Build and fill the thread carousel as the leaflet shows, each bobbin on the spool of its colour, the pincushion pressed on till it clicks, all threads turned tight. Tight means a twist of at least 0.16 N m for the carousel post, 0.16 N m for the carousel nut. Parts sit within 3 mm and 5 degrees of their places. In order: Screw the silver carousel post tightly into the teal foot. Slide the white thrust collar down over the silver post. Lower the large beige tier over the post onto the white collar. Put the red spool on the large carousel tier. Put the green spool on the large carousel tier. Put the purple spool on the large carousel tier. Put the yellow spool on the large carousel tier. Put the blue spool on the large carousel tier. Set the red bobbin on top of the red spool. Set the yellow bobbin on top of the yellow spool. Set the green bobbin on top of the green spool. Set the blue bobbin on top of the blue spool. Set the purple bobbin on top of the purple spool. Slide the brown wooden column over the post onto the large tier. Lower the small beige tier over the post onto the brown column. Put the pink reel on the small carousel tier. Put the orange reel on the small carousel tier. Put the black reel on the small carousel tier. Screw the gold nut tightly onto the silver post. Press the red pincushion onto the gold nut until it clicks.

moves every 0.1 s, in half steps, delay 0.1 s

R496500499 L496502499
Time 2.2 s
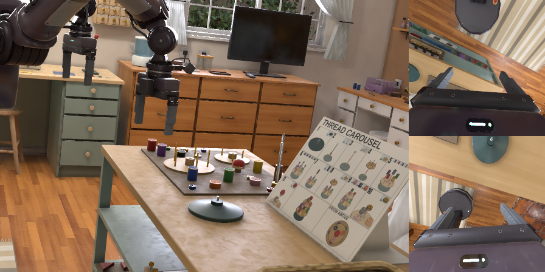C512 R480577606500600500569500427110e449489541 L415565678500600500432500573110e341464688

R498496500 L498498500
R498486500e499480504 L498486502e498482498
R498470500e499462504 L496470501e498464498
R496456501e497452504 L496456499e496454497
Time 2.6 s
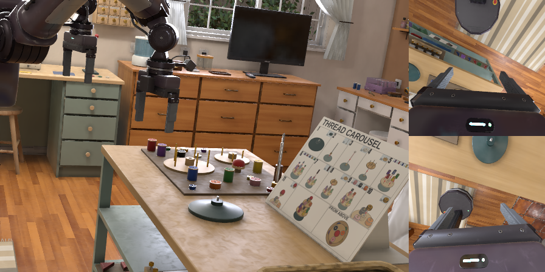C512 R480573606500600500569500427110e449485541 L416561678500600500432500573110e341461688

R496448499e493450503 L496448499e493454494
R496450499e493450503 L496450499e495456495
R496458499e497454504 L496460499e498458498
R498462502e499454504 L498464502e500458498
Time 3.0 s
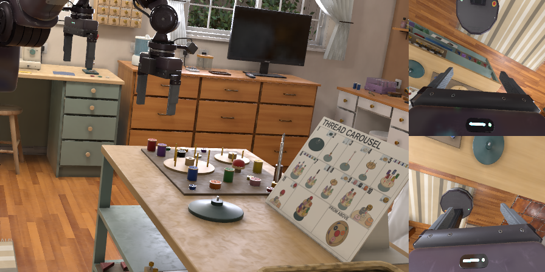C512 R480562606500600500569500427110e448475541 L415550678500600500431500573110e340451687

R498462502e499454504 L498464502e500458498
R498462500e497454504 L498462500e498458498
R496462499e498456502 L496462499e498458498
R496466499e502458502 L496468499e502458498
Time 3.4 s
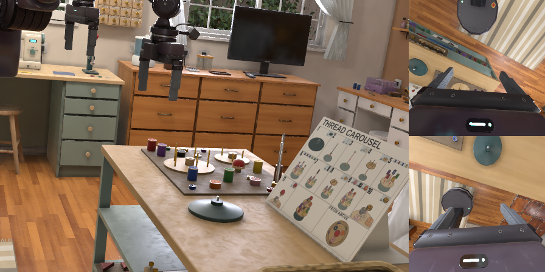C512 R480554606500600500569500427110e448466541 L416541678500600500431500573110e340442687

R496480499e503464505 L496480499e506466499
hold
L498502502
hold
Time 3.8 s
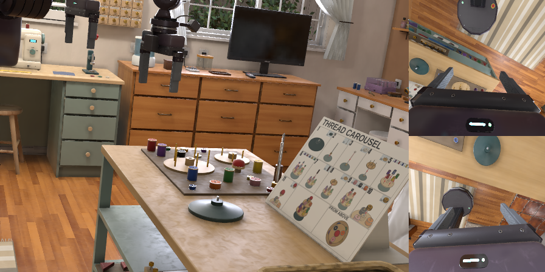C512 R480551606500600500569500427110e449462541 L415539678500600500432500573110e342438688

hold
hold
B500500499
B502501493
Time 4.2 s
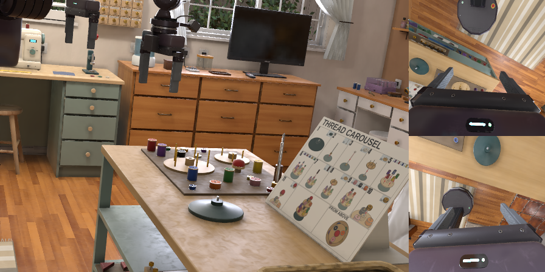C512 R480551606500600500569500427110e449462541 L415539678500600500432500573110e341438688

B505501484
B509502475
B512503467
B514503458
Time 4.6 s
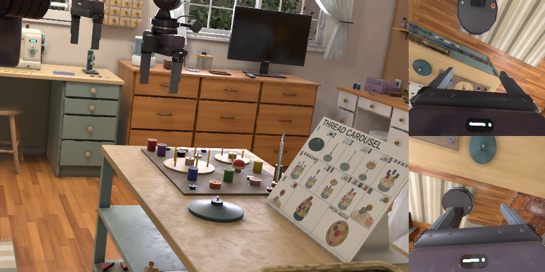C512 R481551600500600500563500422110e446462537 L422539676500600500437500578110e349438691

B516503450
B519504443
B521504437
B523504431
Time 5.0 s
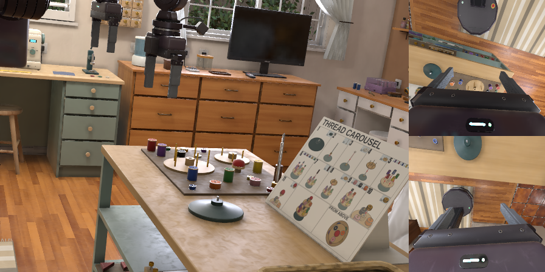C512 R483551585500600500549500413110e437462529 L437539670500600500451500587110e368438697

R498500502 B524505427
B526505424
B527505421
B527505419
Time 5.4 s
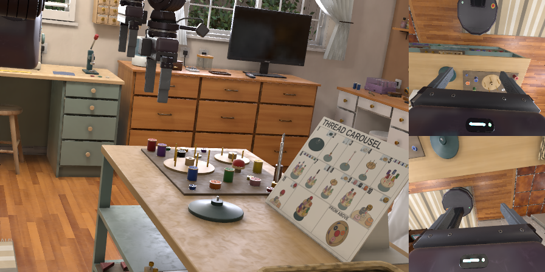C512 R481551564500600500528500404110e423462520 L456539657500600500472500596110e395438700

B527505419
B526504421
B526504422
B525505425
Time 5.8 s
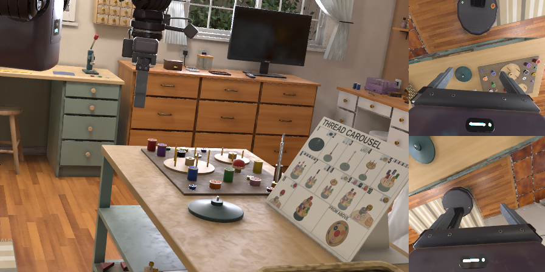C512 R474551543500600500504500400110e407462514 L472539639500600500497500600110e423438696

B524505429
B522505434
B520504440
B518504446
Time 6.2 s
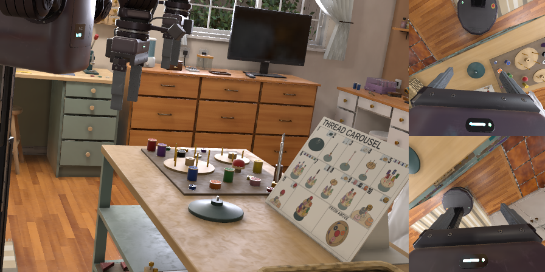C512 R468551532498600499484499401110e388465512 L486540626499600499517501599110e444438687

B515503453
R473496474 B512502460
R486488481496504497500 B509501469
R496486491 B507501479
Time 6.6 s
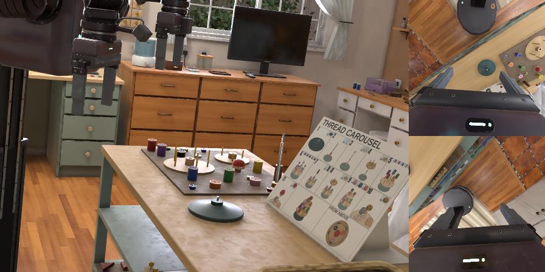C512 R455551519500600501471501404110e377466513 L484538610501600501529499596110e455437679

B505502489
hold
R493500493
hold
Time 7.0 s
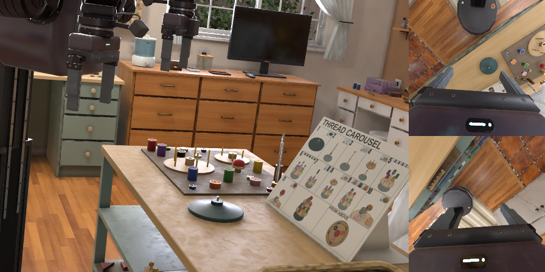C512 R456551520499600500469499405110e377465514 L488539611499600499531501595110e458437679

hold
hold
hold
hold
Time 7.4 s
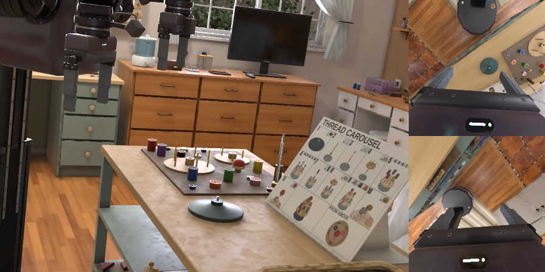C512 R455551518500600500469500405110e377465514 L486539609500600500531500595110e458437678

hold
R491500494
hold
R489500492 L496502497500498500460
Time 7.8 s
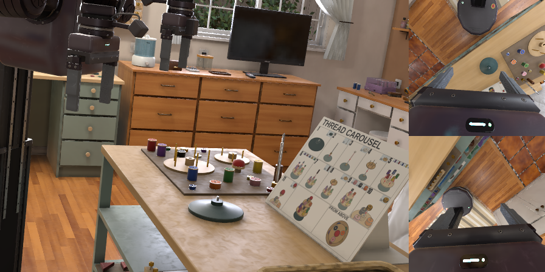C512 R456551519499600500469500405110e377465514 L487539610500600500531500595110e458437678

L507506497500490500460
L524510493500478500460e544520497
L543518488500464500460e557528489
L560524486500452500460e557530481
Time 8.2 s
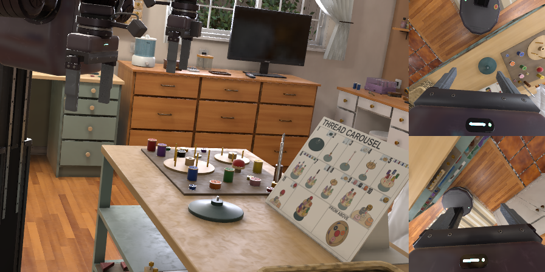C512 R456551519499600500469500405110e377465514 L493541609499600499515501599080e464440677

L570526486502442498460e556534475
L573528492500436498460e557538479
L570530508500434498467e560542498
L562528527500432498500e569552520
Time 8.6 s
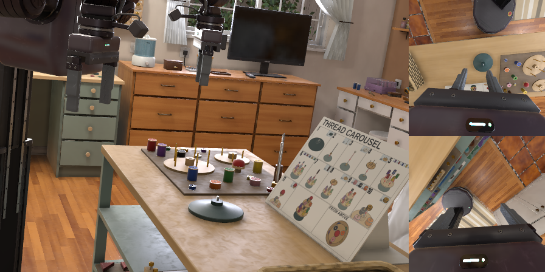C512 R456551519499600500469500405110e377465514 L510547608500600500469500595030e474447673

L554528548500432500500e575562544
L549530561500434500500e572568559
L547532569500434498500e561566561
L543532570500434498500
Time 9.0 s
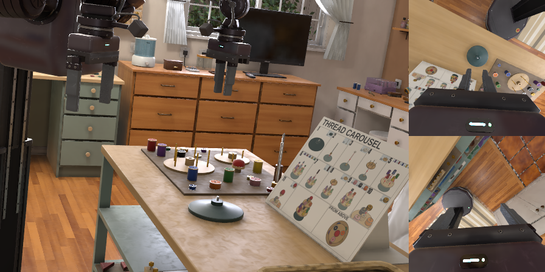C512 R456551519499600500469500405110e377465514 L523553621500600500426500567026e487459685

L541528568500434500500
L541528568500432500500
L543528570502432500500
L545530570502434500500
